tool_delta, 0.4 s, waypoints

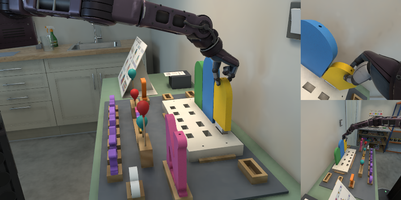R 217 245 770, -2 100 8, 99 0 16, 8, tips 14 24 104, 13 51 105, 5 38 53, -8 36 47, -18 35 43. Base. Camera 463, -2 36 93, 100 6 0

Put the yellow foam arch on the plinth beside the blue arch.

R499500511500500500492t501512497i502489496m500500500r500500500l500500500
